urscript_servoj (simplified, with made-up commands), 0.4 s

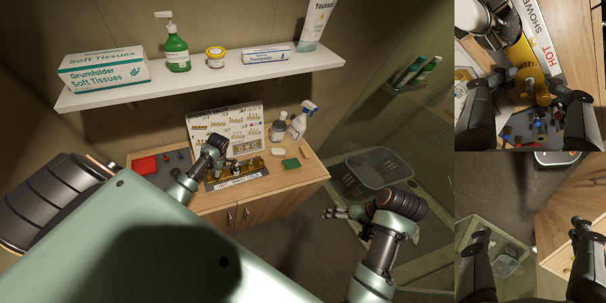R joints 11 4 103 4 -114 -89, 461 -258 1013, 0 0 -100, 0 100 0, 126, tips 0 -75 146, 12 74 147, -12 74 147. L joints 5 8 91 9 -96 19, 445 288 913, 0 0 -100, -95 -32 0, 39, tips 0 28 145, 12 -27 146, -12 -28 146. Torso joints 909. Base. Head 32 54. Camera 115 39 1661, 50 31 -81, 53 -85 0
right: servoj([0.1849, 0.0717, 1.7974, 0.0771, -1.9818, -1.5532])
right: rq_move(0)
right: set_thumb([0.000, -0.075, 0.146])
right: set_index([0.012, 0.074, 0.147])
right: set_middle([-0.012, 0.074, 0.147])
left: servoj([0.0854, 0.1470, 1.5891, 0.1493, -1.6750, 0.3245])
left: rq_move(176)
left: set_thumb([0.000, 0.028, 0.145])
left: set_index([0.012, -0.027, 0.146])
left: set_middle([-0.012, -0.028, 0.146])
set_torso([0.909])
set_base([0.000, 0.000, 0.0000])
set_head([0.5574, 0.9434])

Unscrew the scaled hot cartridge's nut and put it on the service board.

right: servoj([0.1845, 0.0710, 1.7984, 0.0763, -1.9822, -1.5534])
left: servoj([0.0828, 0.1500, 1.5927, 0.1540, -1.6738, 1.2478])
left: rq_move(207)
left: set_thumb([0.000, 0.007, 0.138])
left: set_index([0.012, -0.011, 0.142])
left: set_middle([-0.012, -0.011, 0.142])
set_base([0.000, 0.000, -0.0005])
